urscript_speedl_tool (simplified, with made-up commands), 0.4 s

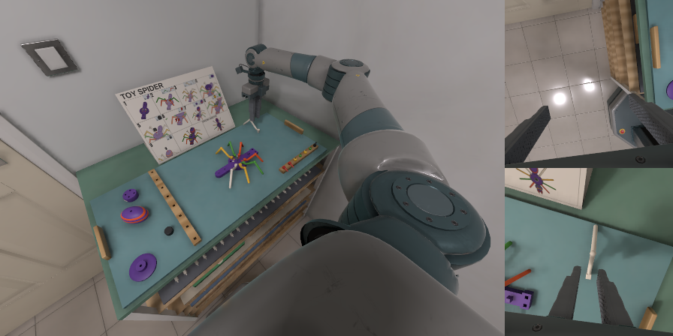R 13 488 749, -2 100 1, 66 1 75, 27. L -572 351 -9, 0 100 0, 78 0 63, 128. Base. Head -39 49. Camera 1385, 0 76 65, 100 0 0

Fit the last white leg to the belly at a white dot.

right: speedl(in_tool([-0.002, 0.002, 0.026, 0.00, 0.00, 0.00]), a=5)
right: rq_move(201)
left: speedl(in_tool([0.000, 0.000, 0.000, 0.00, 0.00, 0.00]), a=5)
left: rq_move(0)
set_base([0.000, 0.000, 0.000])
set_head([0.00, 0.00])
